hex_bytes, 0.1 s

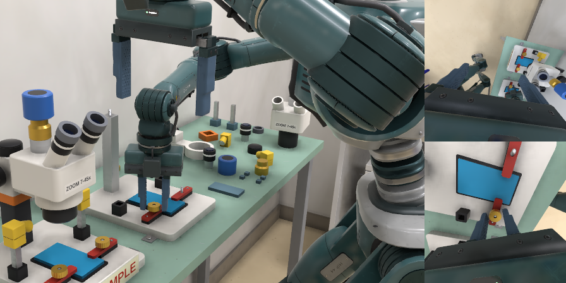R -96 508 993, 0 100 0, 100 0 -3, 33. L -56 189 668, -1 100 1, -87 -1 48, 110. Base. Camera 541, 2 35 94, 100 -4 0

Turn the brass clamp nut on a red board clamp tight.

8008008007FE7FF58EA40800800800800800800000800800800
